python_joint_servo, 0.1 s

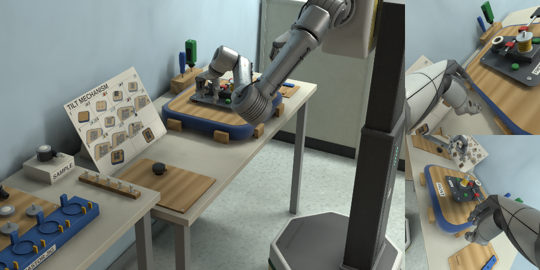R joints 5 72 -49 139 24 -45 34, 404 -257 180, 0 1 -100, 76 65 1, 26, tips 15 29 134, 26 72 136, 7 72 135, -11 43 71. L joints 19 46 -49 123 18 -68 47, 533 185 161, 0 0 -100, -94 33 0, 35, tips 13 -15 134, 16 -86 135, 7 -47 80, -11 -43 71. Torso joints 869. Base. Camera -458 1999 1116, 43 -77 -48, -87 -49 0
right.servo_j([0.086, 1.259, -0.857, 2.427, 0.418, -0.785, 0.597])
right.gripper.move(0.026)
right.move_thumb(0.015, 0.029, 0.134)
right.move_index(0.026, 0.072, 0.136)
right.move_middle(0.007, 0.072, 0.135)
right.move_ring(-0.011, 0.043, 0.071)
left.servo_j([0.328, 0.799, -0.849, 2.147, 0.310, -1.190, 0.815])
left.gripper.move(0.035)
left.move_thumb(0.013, -0.015, 0.134)
left.move_index(0.016, -0.086, 0.135)
left.move_middle(0.007, -0.047, 0.080)
left.move_ring(-0.011, -0.043, 0.071)
torso.move(0.869)
base.move(0.000, 0.000, 0.000)

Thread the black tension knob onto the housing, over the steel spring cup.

right.servo_j([0.087, 1.258, -0.858, 2.427, 0.418, -0.786, 0.597])
left.servo_j([0.263, 0.877, -0.788, 2.118, 0.334, -1.108, 0.812])
left.move_thumb(0.013, -0.016, 0.134)
left.move_ring(-0.011, -0.044, 0.071)
